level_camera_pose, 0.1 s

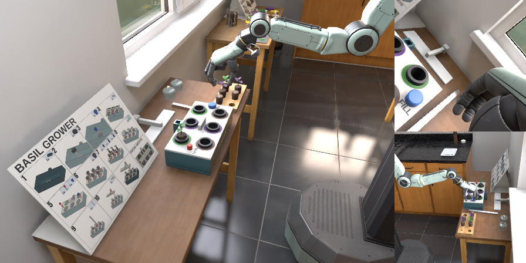R 96 576 1101, 1 99 13, -99 0 10, 43, tips 19 25 149, 30 87 150, 8 87 150, -13 49 79. Base. Camera 730, 0 60 80, 100 1 0
R524644525501599513401500510043t500500500i500500500m500500500r500500500 B500500500

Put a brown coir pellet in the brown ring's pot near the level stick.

R524652534501598518400500503043
